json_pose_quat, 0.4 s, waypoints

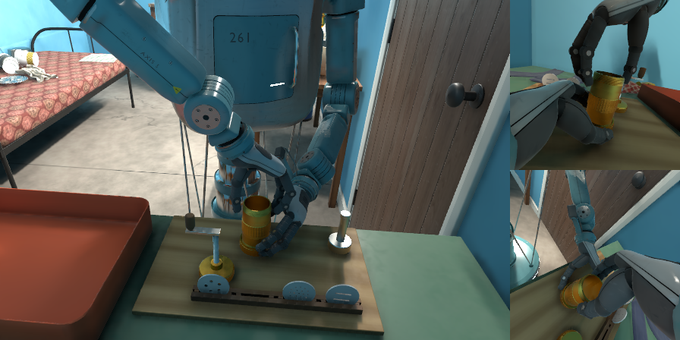R 399 -95 109, 0 -10 -99, 9 99 -10, 60, tips 15 9 124, 21 84 125, 4 84 125. L 395 -91 28, 3 -85 -53, -97 9 -21, 59, tips 19 -15 125, 21 -91 125, 4 -85 127. Base. Camera 881 -296 490, -80 32 -51, 35 93 3
{"right": {"position": [0.399, -0.095, 0.109], "rotation": [0.002, 0.046, 0.998, -0.051], "gripper": 0.060, "thumb": [0.015, 0.009, 0.124], "index": [0.021, 0.084, 0.125], "middle": [0.004, 0.084, 0.125]}, "left": {"position": [0.395, -0.091, 0.028], "rotation": [0.291, 0.551, -0.679, 0.388], "gripper": 0.059, "thumb": [0.019, -0.015, 0.125], "index": [0.021, -0.091, 0.125], "middle": [0.004, -0.085, 0.127]}, "base": [0.000, 0.000, 0.000]}

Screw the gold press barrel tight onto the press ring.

{"right": {"position": [0.398, -0.096, 0.108], "rotation": [0.011, -0.186, 0.981, -0.052], "thumb": [0.015, 0.009, 0.125]}, "left": {"position": [0.395, -0.091, 0.027], "rotation": [0.292, 0.551, -0.679, 0.387], "gripper": 0.044, "thumb": [0.018, -0.030, 0.123], "index": [0.022, -0.091, 0.125], "middle": [0.004, -0.070, 0.125]}}
